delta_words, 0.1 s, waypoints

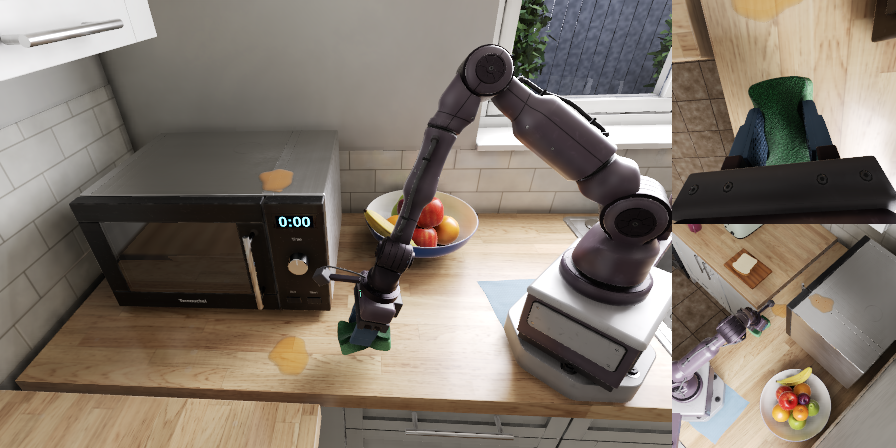R 22 550 481, -31 95 1, -2 -1 100, 38. Camera 624, -2 55 84, 100 4 0

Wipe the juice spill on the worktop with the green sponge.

R left 73 down 16 near 17 cw 22 tipleft 4 close 2
